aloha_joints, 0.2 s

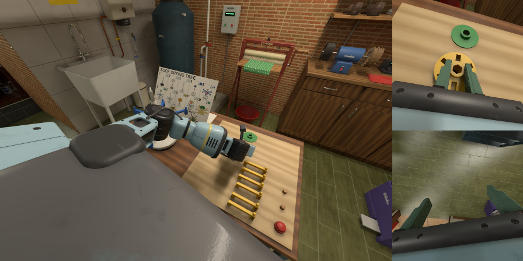R joints 114 74 -72 112 -76 114 -79, 367 -403 1197, 1 1 -100, 86 51 1, 110. L joints 81 28 -98 84 -164 62 94, 627 165 870, 76 11 -64, 14 -99 1, 25. Torso joints 495. Base. Head 39 44. Camera 107 52 1424, 56 46 -69, 63 -78 0
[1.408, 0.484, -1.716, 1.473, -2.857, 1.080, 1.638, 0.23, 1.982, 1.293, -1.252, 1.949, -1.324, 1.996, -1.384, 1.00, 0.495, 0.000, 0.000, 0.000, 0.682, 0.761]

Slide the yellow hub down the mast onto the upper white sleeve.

[1.427, 0.496, -1.706, 1.504, -2.837, 1.101, 1.622, 0.00, 1.983, 1.294, -1.251, 1.949, -1.323, 1.996, -1.383, 1.00, 0.495, 0.000, 0.000, 0.000, 0.680, 0.760]
